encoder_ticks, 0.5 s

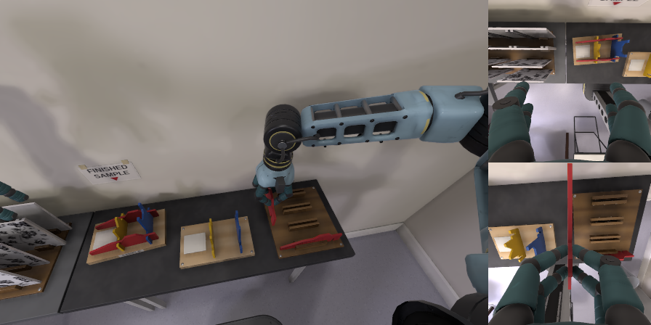R joints 107 43 -112 118 -84 75 -15, 404 -131 180, 0 0 -100, -5 -100 0, 0, tips 19 -7 130, 19 8 130, -19 8 130, -19 -7 130. L joints 149 88 -129 110 -81 108 -67, 381 423 316, 0 0 -100, 0 -100 0, 112, tips 19 66 131, 19 -66 131, -19 -66 131, -19 66 131. Torso joints 721. Base. Head -10 48. Camera 131 -12 631, 66 -12 -74, -17 -99 0
3265,2537,777,3392,1092,2906,1876,0,19,-7,130,19,8,130,-19,8,130,-19,-7,130,3740,3046,581,3299,1126,3275,1285,112,19,66,131,19,-66,131,-19,-66,131,-19,66,131,721,0,0,2048,1935,2593

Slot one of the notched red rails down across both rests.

3265,2465,805,3370,1118,2911,1648,0,19,18,114,19,-30,101,-19,-30,100,-19,28,102,3740,3047,581,3300,1125,3274,1285,112,19,66,131,19,-66,131,-19,-66,131,-19,66,131,721,0,0,2048,1935,2593
